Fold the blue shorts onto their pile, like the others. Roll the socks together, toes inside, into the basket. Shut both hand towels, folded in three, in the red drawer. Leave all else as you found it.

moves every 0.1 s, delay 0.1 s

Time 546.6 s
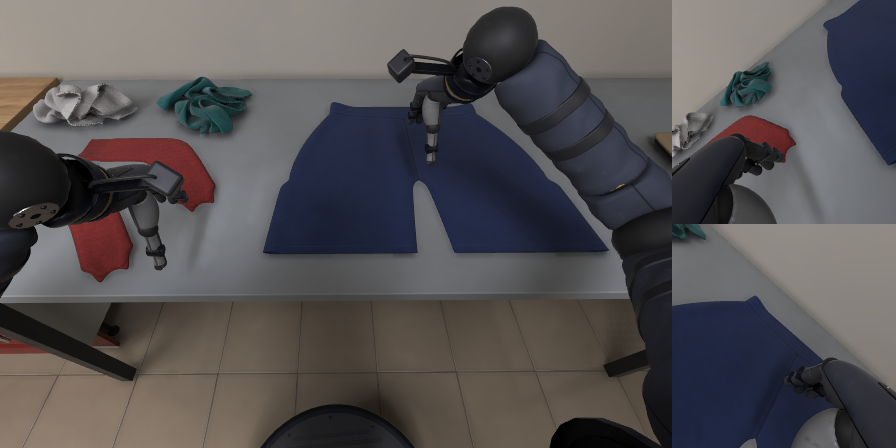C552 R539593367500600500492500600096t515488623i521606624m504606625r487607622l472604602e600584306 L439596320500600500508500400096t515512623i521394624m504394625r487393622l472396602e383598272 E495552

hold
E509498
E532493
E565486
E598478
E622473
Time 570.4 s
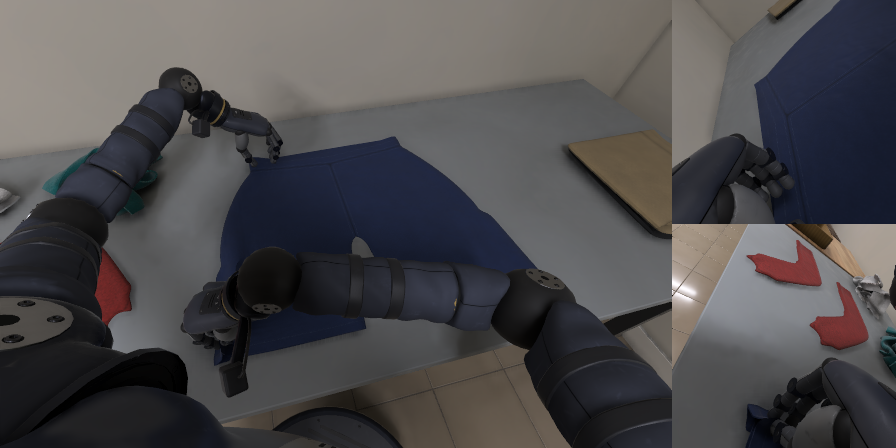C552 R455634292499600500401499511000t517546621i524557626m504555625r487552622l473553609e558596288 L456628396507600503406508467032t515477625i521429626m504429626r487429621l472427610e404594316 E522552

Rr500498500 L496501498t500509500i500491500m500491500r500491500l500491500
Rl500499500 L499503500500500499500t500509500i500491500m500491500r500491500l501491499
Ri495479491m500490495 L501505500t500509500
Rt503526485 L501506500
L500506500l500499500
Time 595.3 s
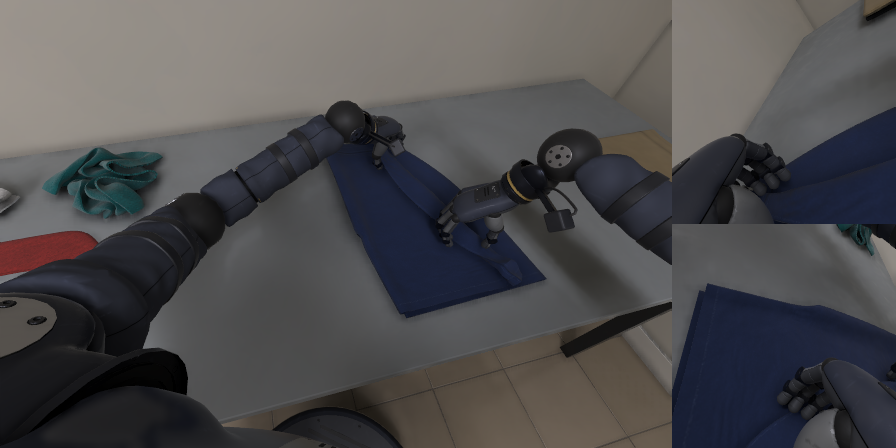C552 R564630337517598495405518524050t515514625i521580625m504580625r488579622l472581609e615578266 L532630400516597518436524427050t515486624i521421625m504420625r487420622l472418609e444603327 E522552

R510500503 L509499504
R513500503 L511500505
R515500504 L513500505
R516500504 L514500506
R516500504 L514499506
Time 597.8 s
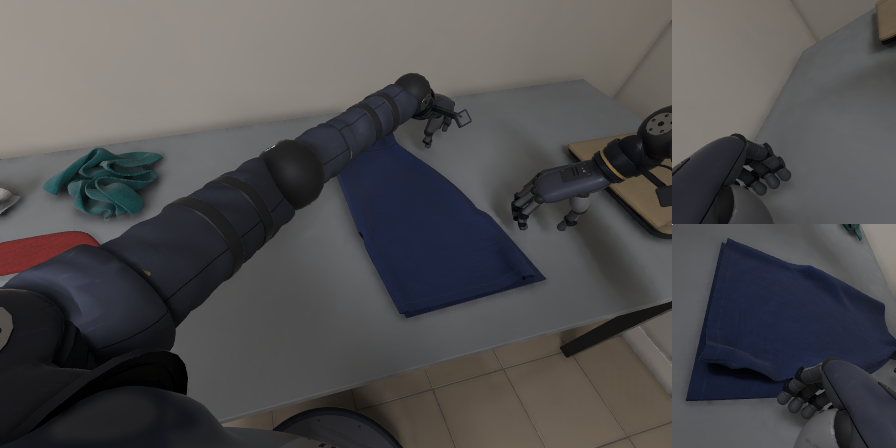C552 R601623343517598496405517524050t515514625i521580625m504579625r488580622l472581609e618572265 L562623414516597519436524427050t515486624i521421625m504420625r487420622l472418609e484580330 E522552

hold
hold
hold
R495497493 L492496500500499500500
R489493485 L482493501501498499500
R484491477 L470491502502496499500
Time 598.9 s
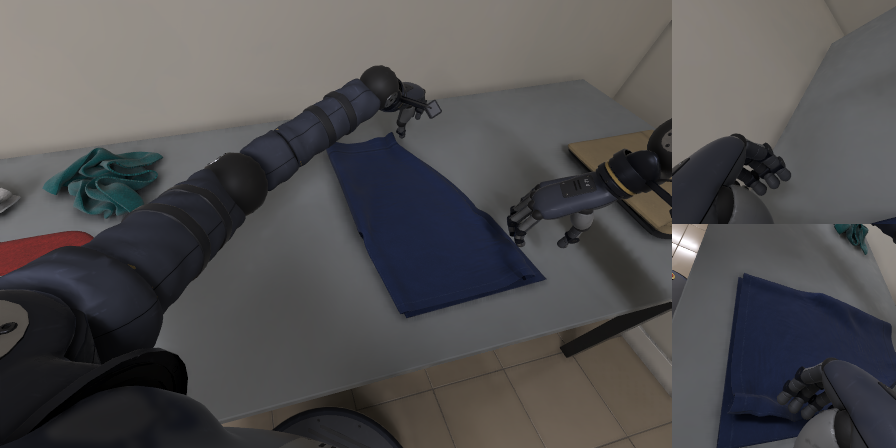C552 R589618327517598496405518524050t515514625i521580625m504579625r488580622l472581609e627572251 L542617416517595526446531422050t515486624i521421625m504420625r487420622l472418609e458590334 E522552

R489501484 L477502509502495498500
R490506486 L480507509501497499500
R492517489 L483516510e490503499
R493527491 L485526510e494504498
R495526494 L489526509500499500500e499505497
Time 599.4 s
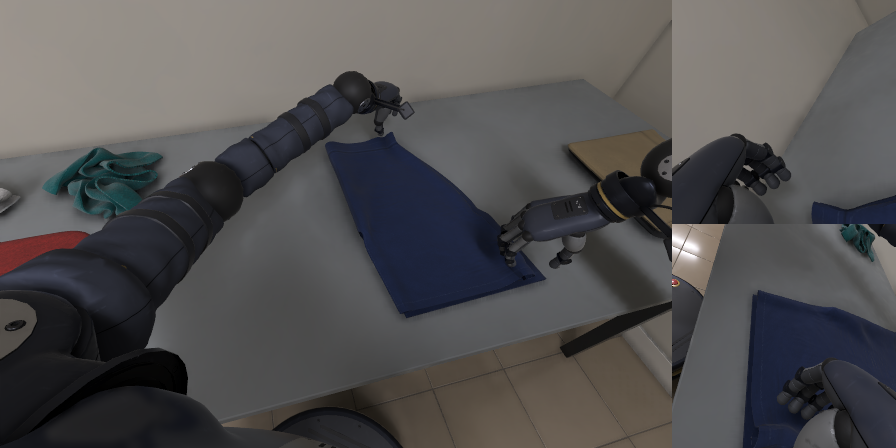C552 R583623319517598496405518524050t515514625i521580625m504579625r488580622l472581609e629574246 L530622422517594529451534420050t515486624i521421625m504420625r487420622l472418609e452592333 E522552

R498519497 L494520507
R502510499 L500510503
R505503501 L504503501
R508500502 L506500501
R511500502 L508499502
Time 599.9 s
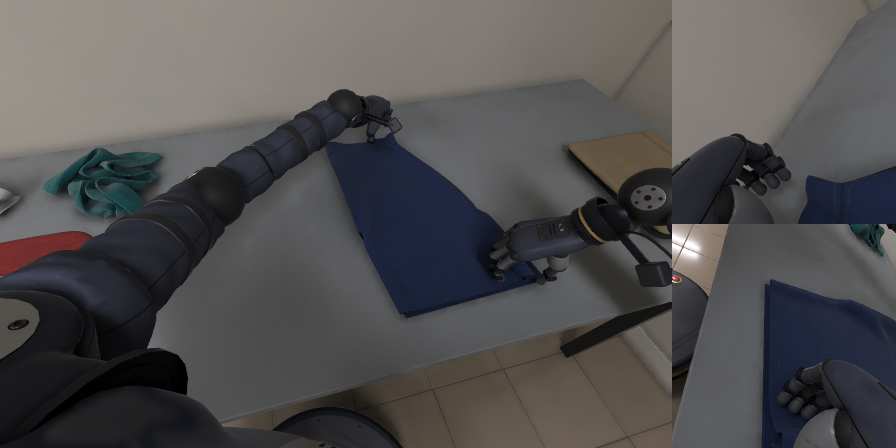C552 R584631318517598495405517524050t515514625i521580625m504579625r488580622l472581609e628577245 L529629424517594529452534419050t515486624i521421625m504420625r487420622l472418609e454593332 E522552

R513500503 L510499503
R514500504 L511500503
R513499504 L511501502
R513499504 L511500502t501499500
R514500504 L511499503
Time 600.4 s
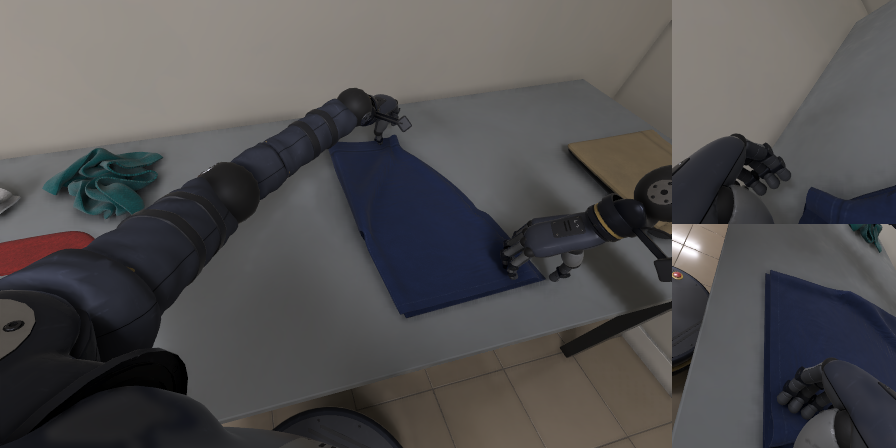C552 R591630320517599495404517524050t515514625i521580625m504579625r488580622l472581609e629576244 L534630425517594529452534419050t514486624i521421625m504420625r487420622l472418609e461591332 E522552

R515501503 L512500503
R516501503 L512501503
R516501504 L513501503t501499501
R515501504 L512501504
R514501504 L511501503
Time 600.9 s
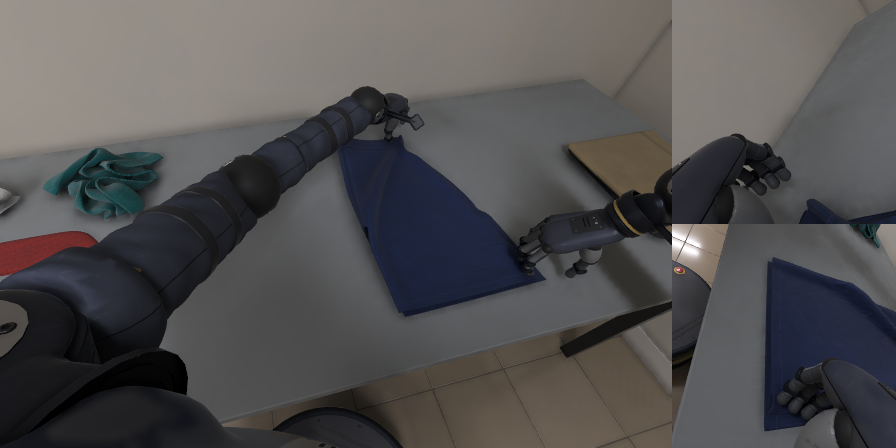C552 R600631322517599495404517524050t515514625i521580625m504579625r488580622l472581609e628576245 L541630427517594529452534419050t515486625i521421625m504420625r487420622l472418609e471587332 E522552

R511500503 L509500502t501499500
R507499502 L507500500
R504496501 L506497500
R503492501 L506493499
R504489501 L505489497t501499499
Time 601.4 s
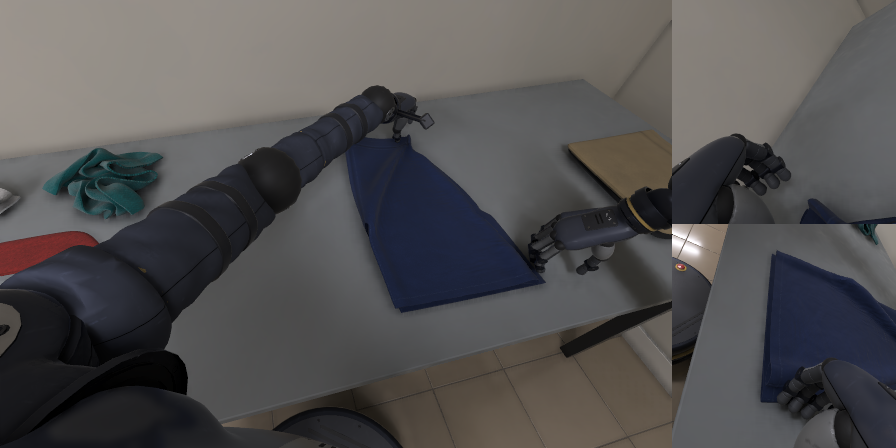C552 R604630323517598495404517524050t515514625i521580625m504579625r488580622l472581609e628576245 L546629428517594529452534419050t515486625i521421625m504420625r487420622l472418609e477584331 E522552

R503487500 L504486496
R501485500 L503485496
R501485500e502491500 L503485496t499501500
R501488500 L503488496
R500491500 L501491497
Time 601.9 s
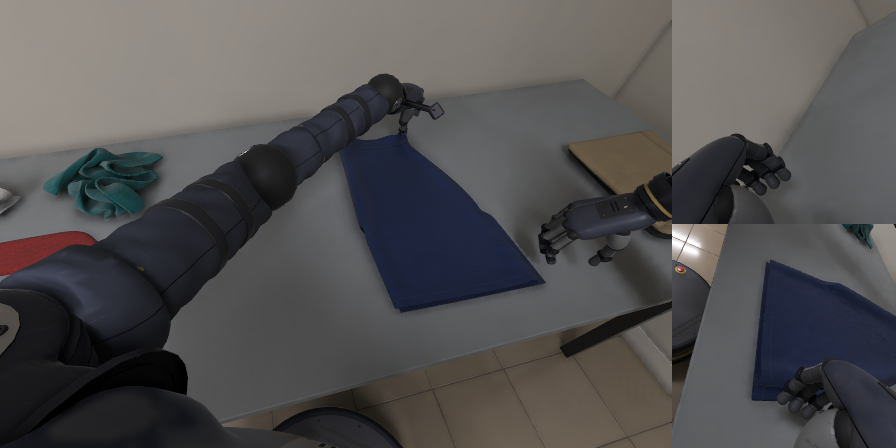C552 R605623323517598496405517524050t515514625i521580625m504579625r488580622l472581609e629573246 L548622426517594529452534419049t516485624i521421625m504420625r487420622l472418609e474584332 E522552

R499494500 L500495498
hold
L500500500
hold
R500500501t500499500i500501500m500501500r500501500l500502500 L500499499t500501500i500499500m500499500r500499500l500499500
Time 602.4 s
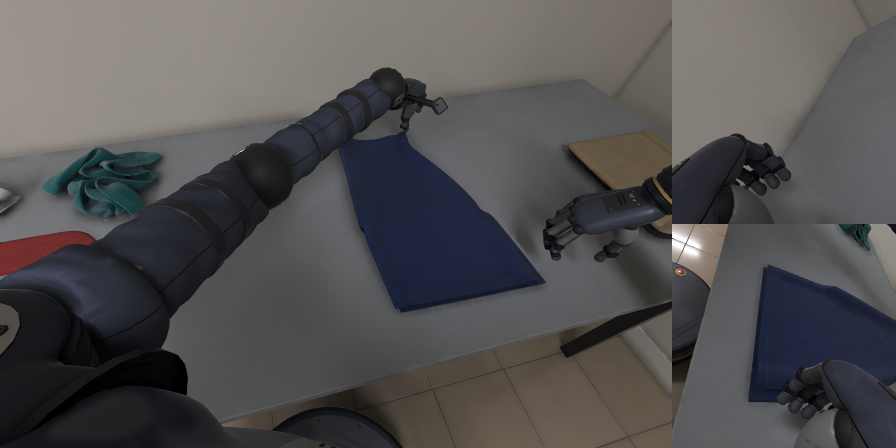C552 R605620323517598495405517524050t515514625i521580625m504579625r488580622l472581609e629571246 L548619425517594529452534419050t515486624i521421625m504420625r487420622l472418609e473583333 E522552

R498496504501503501500 L494496492499499500500
R496492508501506502500t500497500i500503500m500503500r500503500l500503500 L487493484498497500500t500503500i500497500m500497500r500497500l500497500
R494489512501509502500i500502500 L481491477497495501500m500498500e466513502
R492488516501512503500t500496500i500503500m500504500r500504500l500503500 L477490471496494501500t500504500i500496500m500497500r500496500l500497500
R490489519501515504500i500503500 L475490465495493501500m500497500l500497500
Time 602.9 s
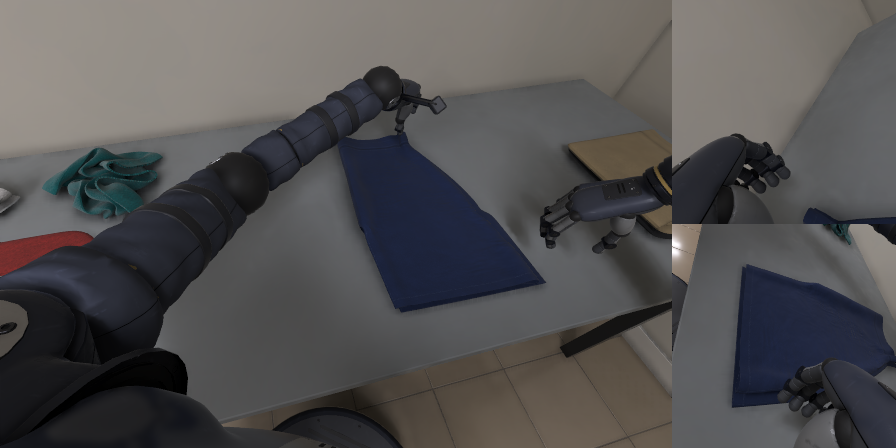C552 R603616329512599495408513537056t515511625i521582625m504583625r488583622l472586609e628571248 L540616415515595527457531415056t515489624i521418625m504418625r487417622l472415609e459590333 E522552

R487490520502516504500t500496500i500503500m500503500r500503500l500503500 L475491462494492501500t500504500i500497500m500497500r500497500l500497500
R485492522502516504500t500496500i500504500m500503500r500503500l501502500 L477493461494491501500t500504500i500497500m500496500r500497500l501497500
R484494522502516504500t500496500m500503500r500504500l500503499 L479495460494491502500i500497500r500497500
R482497523502516504500t500496500i500504500m500504500r500504500l500503499 L481497461494492502500t500504500i500496500m500496500r500496500l500497499e482506496
R482498523502516504500t500496500i500504500m500504500r500504500l500504499 L484498462494492501500e486504497
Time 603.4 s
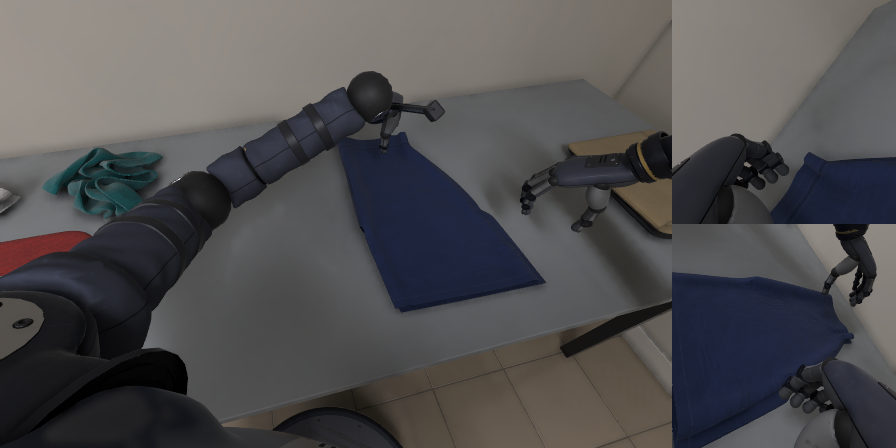C552 R594612341503600495423505564067t515506625i521588625m504588625r488589622l473589609e626571253 L528612394509598520471521407066t515494624i521413625m504412625r487412622l473410609e445596331 E522552

R481499523502516504500t500496500i500504500m500504500r500504500l500505498 L486499463494491501500t500504500i500496500m500496500r500496500l500496499
R480500524502516504500 L489500462494491501500
R475504527502516503500e490499517 L492504459494490501500
R470510530501517502500 L494510456493489500500
R467516531501517502500l499503499 L495517455494488499500
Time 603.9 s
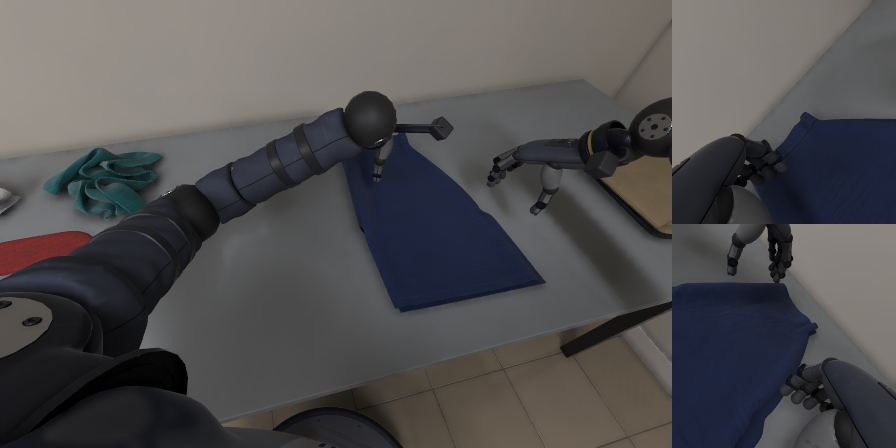C552 R581614356495600498447499585074t515502625i521592625m504591625r487592622l473591609e620572262 L522614371506599511489511401074t515498624i521409625m504409625r487408622l472406607e443601328 E522552

R467521530501517502500 L497522458494488499500
R475524522501515501500 L499524469494490499500
R485524512501512501500 L501524482495491500500e505512491
R494523504500508501500 L501523492e501508494
R499520501 L501520497
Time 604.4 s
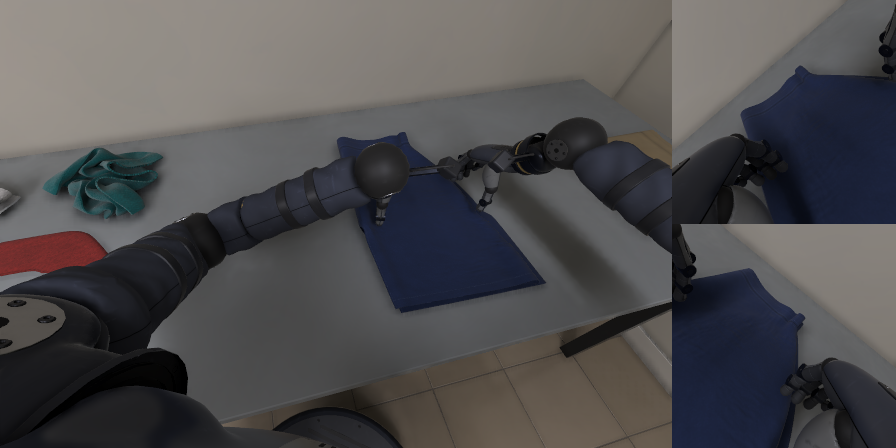C552 R569626366492600500469497595075t515502625i521592625m504591625r487592622l472593608e613577270 L521626357507600504507504400074t515498624i521409625m504409625r487408622l472406607e445610322 E522552

R501513500 L500513499
hold
hold
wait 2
R500501500 L500501500
R500503500 L500503500
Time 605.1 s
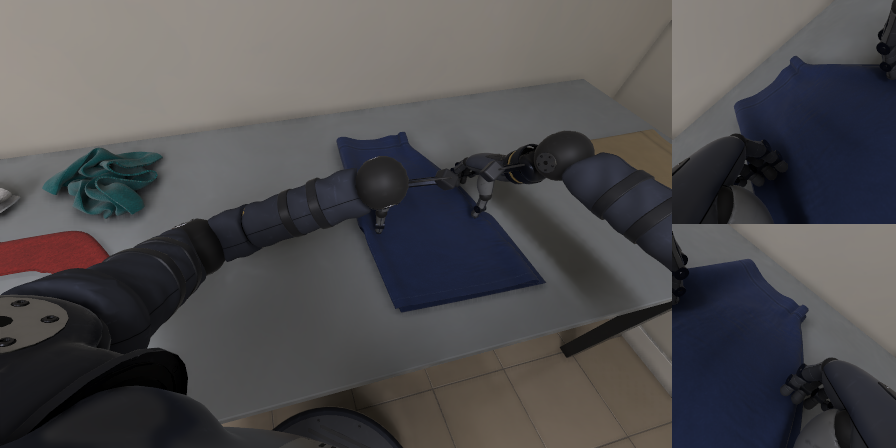C552 R570630366492600500469497595075t515502625i521592625m504591625r487592622l472593608e612579270 L521630356506600504507503400074t515498624i521409625m504409625r487408622l472406607e444611321 E522552

R499505500 L500505500
R499506500 L500506500
R500507500 L499507500
R500507500 L499507500
R500506500 L500506500
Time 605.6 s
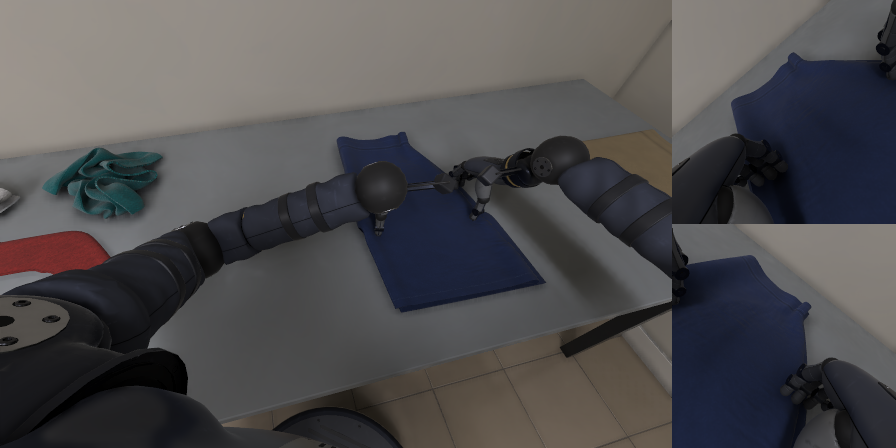C552 R570633366492600500469497595075t515502625i521592625m504591625r487592622l472593608e612580270 L521633357506600504507503400074t515498624i521409625m504409625r487408622l472406607e443612319 E522552

R500504499e501498500 L500504500
Rt501500500m500501500 L500504500
R500504500 Lt500501500
hold
R500504500 Lm500499500
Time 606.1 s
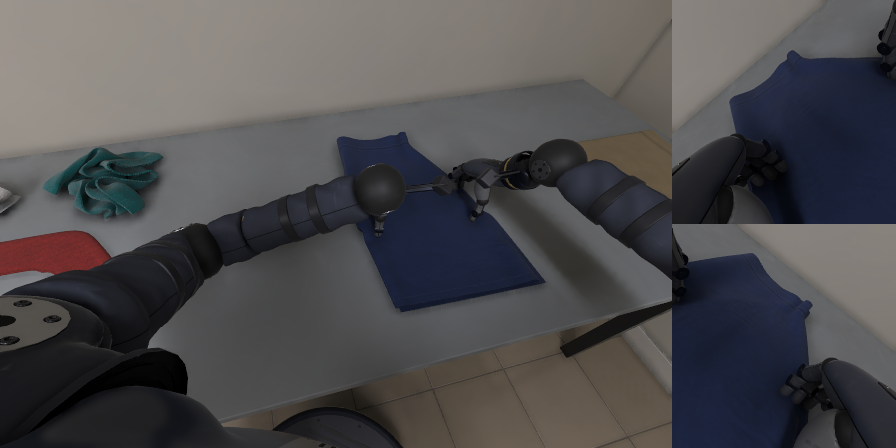C552 R570633367492600501469497595075t515502624i521592625m504592625r487592622l472593608e612579270 L521633357507600504507503400074t515498624i521409625m504409625r487408622l472406607e443612320 E522552

Rt501503500i500498500m500498500r500497500l500498501 Lt500498500i500501500m500500501r500503500l500503501
Rt501508500i500495500r500493500l500494502 Lt500494500i500503500m500501500r500506500l500506502
Rt501518500i500490501m500495500 Lt501487501i500506501m500503500
R500504500501500500500t502531497i499484499m500491499r500495500l500495501 Lt501477499i500512500m500507499r500505500l500504501
Rt502536494i499481498m500487499r500495500l500496500 Lt502467496i499516499m500510499l500503500
Ri500484498m500486499r500491500l500491499 Lt502466493i499518498m500512499r500505500l500505500
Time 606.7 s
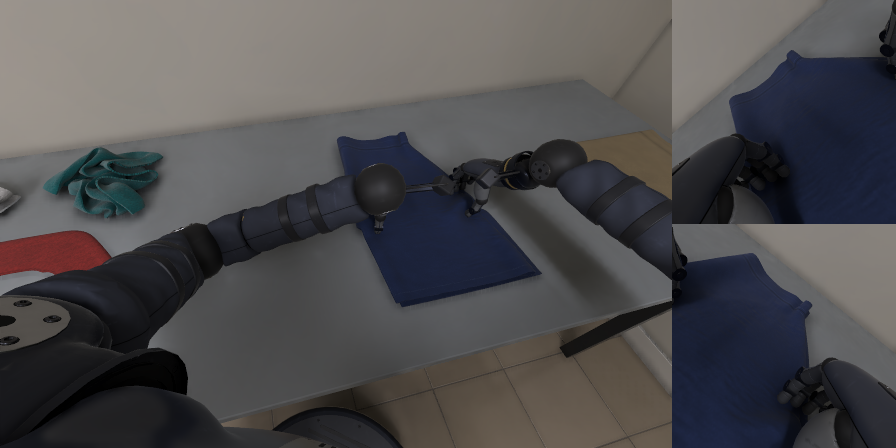C552 R570633366493600501469496595035t517529623i520574625m504583624r488584622l472585610e612580270 L521633357507600504507503400045t516478624i521421625m504415625r487414622l472414609e443612320 E522552

Rt500512496m500489499r500489500l500492500 L500504501501499500500t501478494i500513498m500511499r500508500l500505500
Rt499497501i500499500m500495500r500494500 Lt500497499i500504499m500506500r500505500
Rt498485504i500506501m500499501r500499500l500499500 Lt499515504i500496501m500502501r500503500l500502500
R501502499500500500500t498477505i500512502m500504502r500505500l500504500 Lt498525505i500490501m500498501r500499500l500500499
Ri500509501m500501501r500502500l500502500 L500502499i500493501m500501501r500502500l500502500
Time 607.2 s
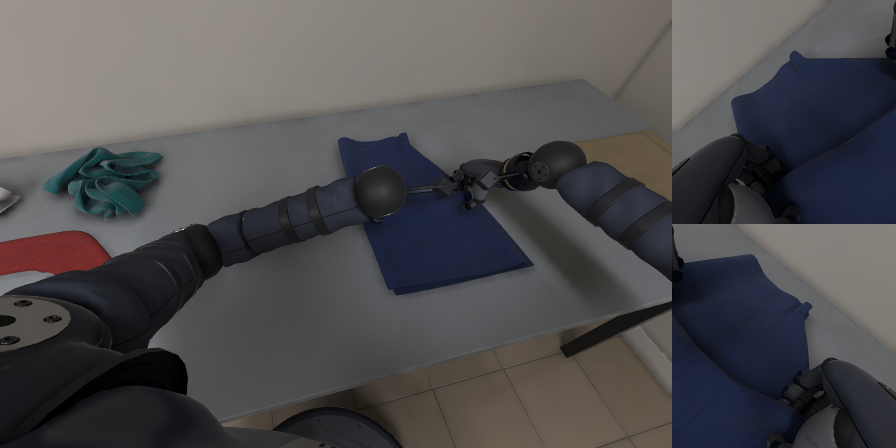C552 R569633367492600502469495595032t516527623i521573625m504576625r488577622l472579610e612580270 L521633357507600505507505400032t516472622i521427625m504422625r487420622l472419609e443612319 E522552

Rt499485502m500501501 L500503499500500500500t499516502i501495501r500503500
Rt499492501i500498500m500497500r500497500l500497500 Lt499507502i500501501m500503501r500505500l500504500
R501505499500500501500t500499500i500499500m500499500r500496500l500498500 Lt500498501i500502500m500501500r500506500l500506500
R501505499t500509499i500497500m500498500r500495500l500494500 L500504499t500488498i500506499m500502499
R501505499500500500500t501521496i500492499m500496499 L500504499500500501500t501476494i500512497m500505498r500503500
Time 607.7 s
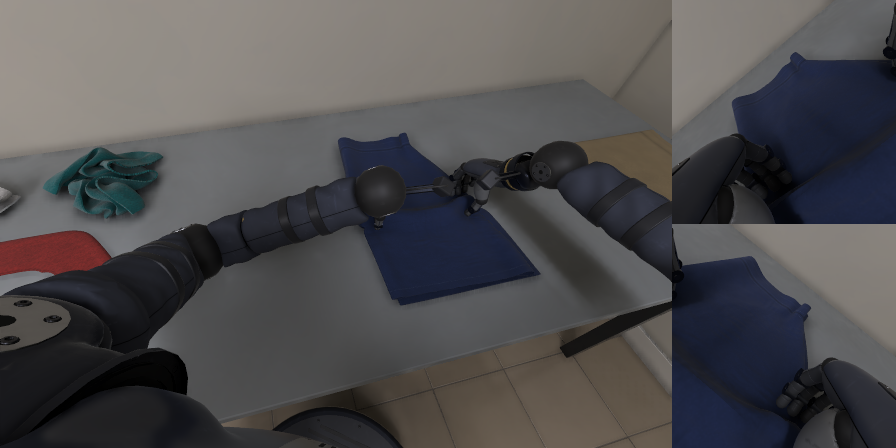C552 R570633367492600503469495595042t515519624i521575625m504576625r488574622l472577610e612580270 L521633357507600505507505400037t516477624i521426625m504424625r488426622l472425609e443612320 E522552

Rt503531491i500486497m500493498 Lt502468489i500517496m500509498r500502500l500502500
Rt503533488i500483496m500490497r500497500l500497500 Lt503473489i499515496m500510498r500503500l500503500
Ri500486497m500490498r500495500l500496500 Lt502483493i499511497m500510498r500505500l500505500
Rt501513495i500489497m500491498r500494500l500495500 L500502499500500500500t501490497i500511498m500507499r500506500l500506500
R501502499500500500500i499488497m500492499r500495500l500495500 Lt501489496i500512497m500505499r500506500
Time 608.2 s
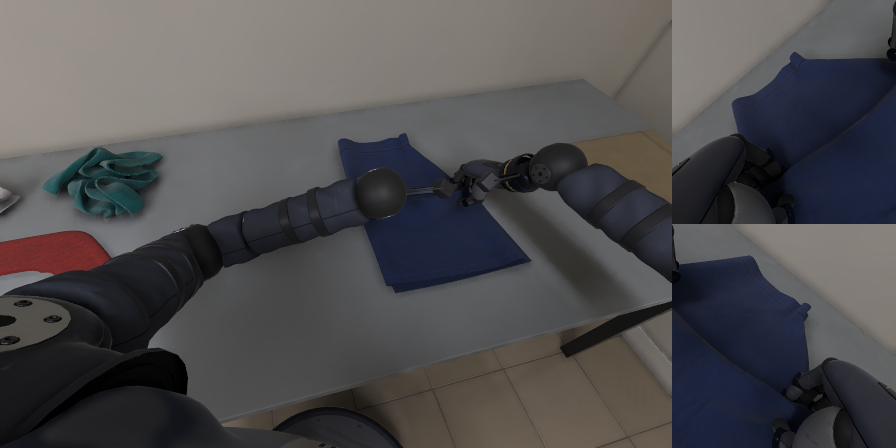C552 R569634366492600503469495595004t517546618i521564624m504567623r488568622l472570610e612580269 L521633357507600506507506400002t517452617i520436624m504434623r488431622l472431609e443613319 E522552

Ri499487497m500492499r500496500l500495500 L500503500500500500500t501490496i500513497m500505500r500505500l500504500
R501502500500500500500t501513494i499486496m500492498r500496500 Lt501488495i499514496m500506499r500505500l500504500
Rt501515493i500485495m501491498l500497500
Rt501517492i500484494m501491497r500497500l500497500 L500503500500500500500t501485493i500516495m500507498r500504500l500502500
Rt502518491 Lt502483492i500517494m500507498l500502500
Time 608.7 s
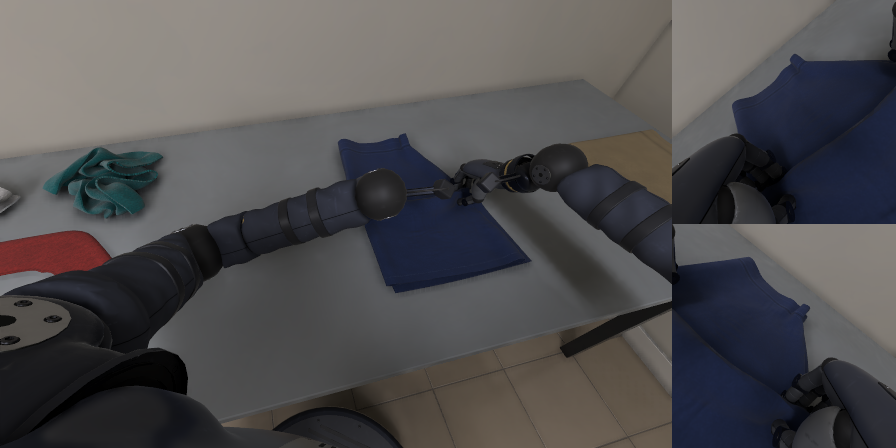C552 R569633367492600504469494595003t518546619i521564625m504565625r488562622l472564610e613580269 L521633357507600507507507400001t517453619i521436625m504436624r488436622l472436609e443613319 E522552

R501503499500500500500i499483494m500490497 Lt502482491i500518494m500508498r500504499
Rt501518491r500498500 Ll500502500
Rl500499500 L500503499500500501500t502482490i499519493m501508497r500504499
Rt501519491i500482494 Lt501481490m501508497
R501503500500501500500t502519490m501490496
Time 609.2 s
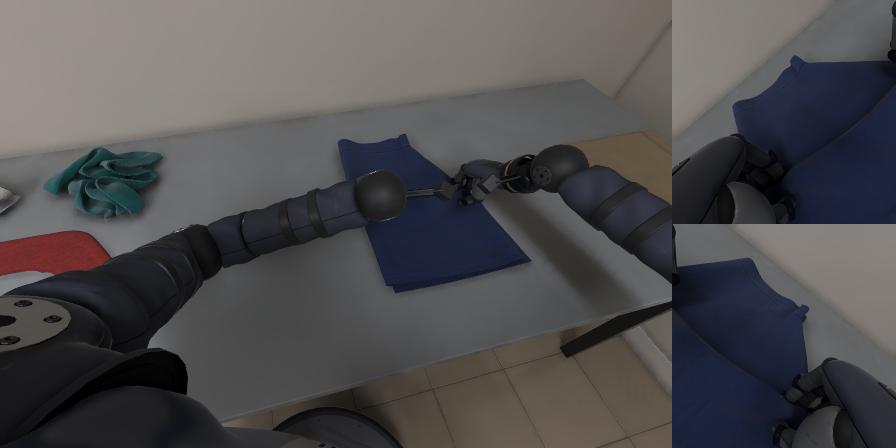C552 R569633366491600504469493595003t518547619i520564625m504565625r487561622l472562610e613580269 L521633357506599508507508401001t518452619i522436625m504437625r487438622l472439609e443612319 E522552

Rr500498499
Rt501520490i498481493m500489496l500499500 Li498520493m500509497r500503500l501501500
Ri498481493
Lt501481490
R501503499499500500500i500480493m501489496r500498500l501499500 Lt502480489r500503499l500501500
Rt502520489 Lm501509496
Li499521492
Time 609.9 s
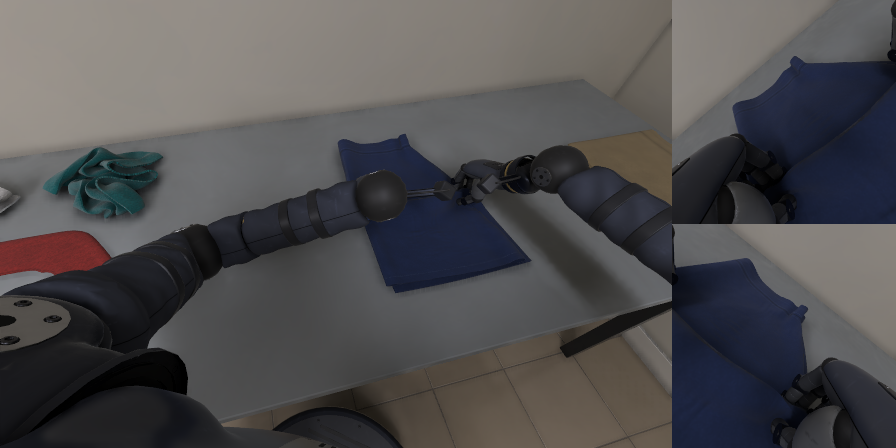C552 R569633366491599505469492595002t518547620i521565625m504564625r487559622l472560610e613580268 L521633357506599508507508401001t517452619i521436625m504437625r487440622l473440609e443612319 E522552

R501504500
hold
hold
R501499500 L499499500
R501493499 L499494500
R501487500500500500500m500489496l500499500 L500487500500500500500
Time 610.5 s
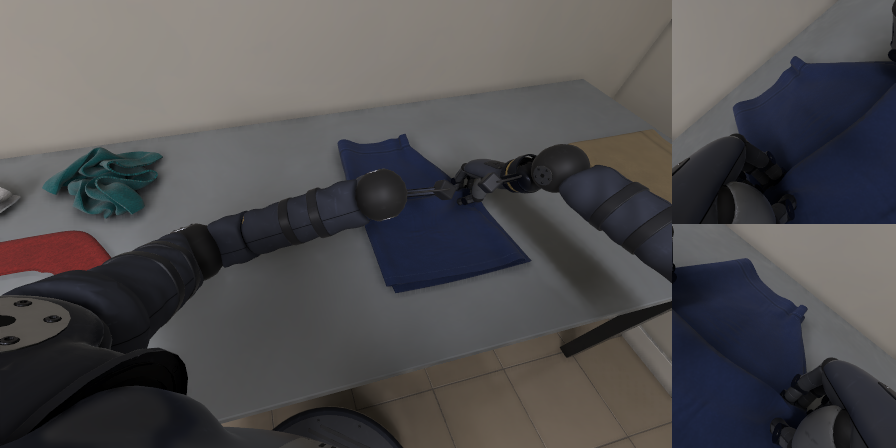C552 R569632366491600504469493595002t518547620i521564625m504563625r487558622l473560610e613580268 L521632357506600507507507400000t517452620i519436625m505438625r487441622l473440609e443612319 E522552

R500481500501500500500 L501481499501500500500
R500477499501500500500t501521488i499479492m500489496 L500478499t502479489r500502500
R500475499501500501500r500499500 L500476499501500500500e504489508
R501475500503500501500 L500475500503500500500e504488509
R500476499505500501500 L499475500505499500500l500501500
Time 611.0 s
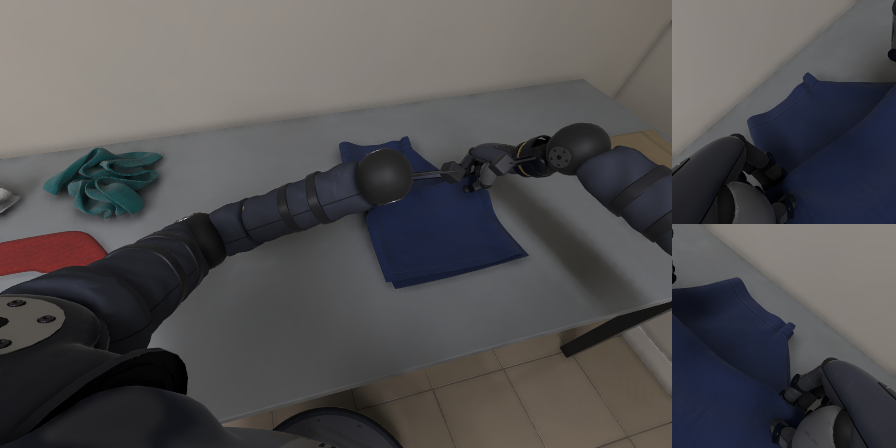C552 R570620366490599507469490595002t519547620i522564625m504563625r487558622l473559610e616575267 L521620356506599510507510401000t517452620i519436625m505438625r487442622l473440609e446608323 E522552

R500475499505500502500 L500475499506499500500
R501475499505500502500 L500475498506500501500
R500476499505500502500 L501476498505500501500e502482513
R500475499505500502500 L501475499505500500500m500509496e494461524
R500475499505500502500 L500475500505500501500e490450527
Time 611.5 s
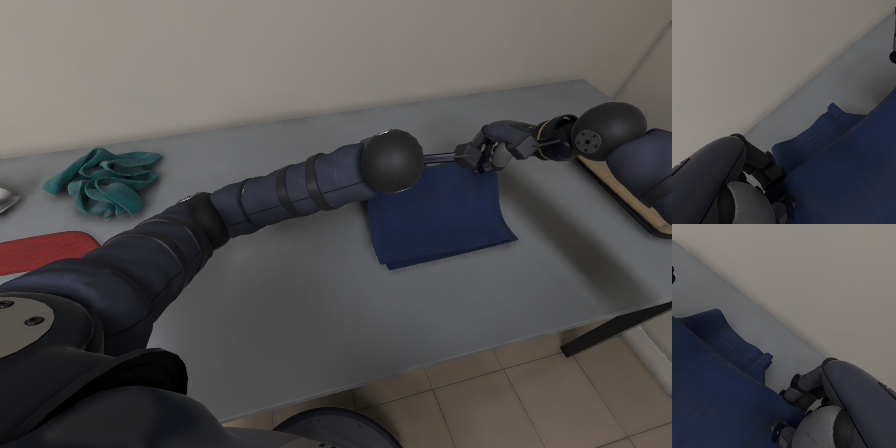C552 R570607366487598517470480593001t519547620i522564626m504563625r487557622l473559610e619572264 L521606356506598521507521402000t517452620i519436626m505438624r487442622l473441609e446597330 E522552

R500475499505500502500 L499475499506500501500e493450522
R500475499506500502500 L500476498506500500500m500509497e496455516
R501476499507500502500 L500476498506500500500i501522492e498459512
R500476499507500502500 L500475498506500501500e499460510
R500476498507500502500 L500475499507500501500t502479488e499460508
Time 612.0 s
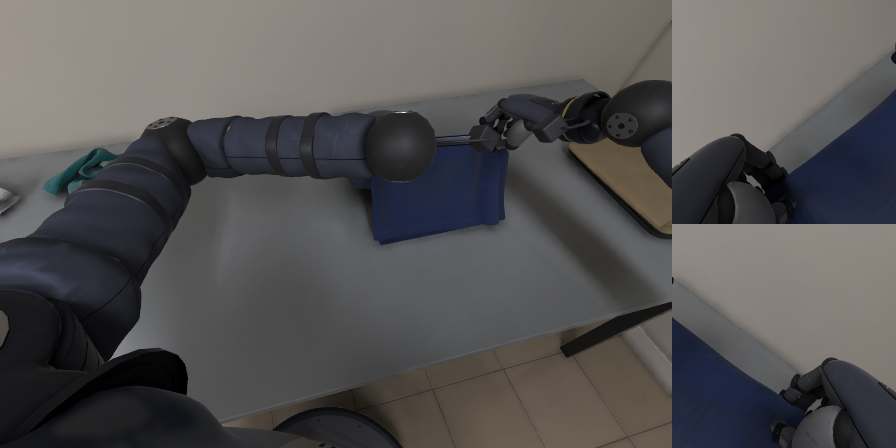C552 R570593366483594528471468590001t519547620i522564626m504563626r487557622l473559610e622569261 L521593356504594533507532406000t518452620i521436626m504439625r487442622l473441609e445572339 E522552

R500475498507500502500e505493494 L499476499507500501500r501502499l500501500e500462505
R500475499506500503500 L500476498507500501500m500509496e501465503
R500478499506500503500e502496498 L500477498506500500500e502469501
R501481499506500502500e503498496 L500480499505500500500e501474500
R501485499505500501500 L500484500504500500500e501479499
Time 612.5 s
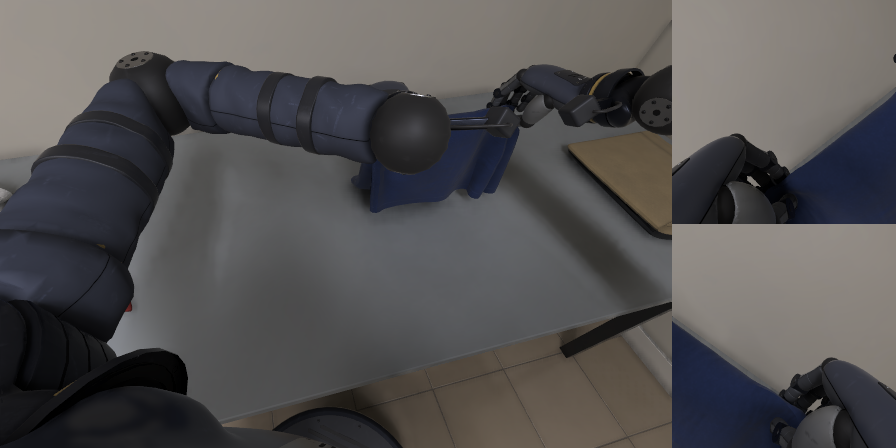C552 R570581366480590539472456585001t519547620i522564626m504563626r487557622l473559610e624567258 L521581356504590544506544410000t518452620i522436626m504439625r488443622l472442609e445554340 E522552

R500487499503500501500 L500488499504500500500e501484499
R499493499 L500493499t501478488
R500497500501500500500
R500500500 Li498523491m501509496
hold
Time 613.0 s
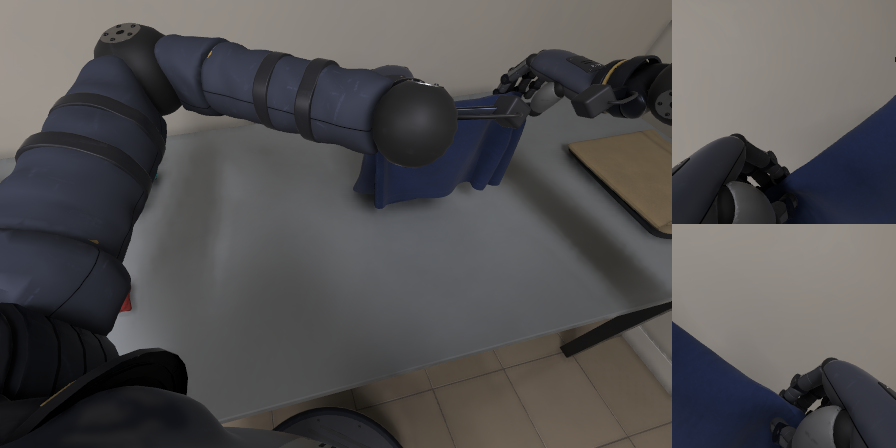C552 R570577366479588542472453584001t519547620i522564626m504563626r487557622l473559610e624566257 L521577356504588547506547412000t518452620i521436626m504439625r488443622l472442609e445550340 E522552

hold
R500496499e500497500 L500497499e500496500
R500490500e500490500 L499490499e500490500
R500482500e500482500 L499482499e500483500
R499476499e500478500 L499476499e500478500
